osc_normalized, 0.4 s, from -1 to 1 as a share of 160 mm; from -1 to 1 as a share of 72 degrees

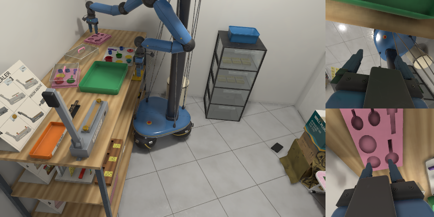R 678 -336 90, 0 0 -100, -96 28 0, 48. L 150 215 52, 0 0 -100, 0 -100 0, 94. Base. Camera -106 1597 890, 4 -76 -65, -99 -10 6

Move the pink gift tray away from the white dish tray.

[-0.007, 0.123, -0.281, -0.006, 0.002, 0.014, -0.03, 0.000, 0.000, 0.000, 0.000, 0.000, 0.000, -1.00, 0.000, 0.000, 0.000]
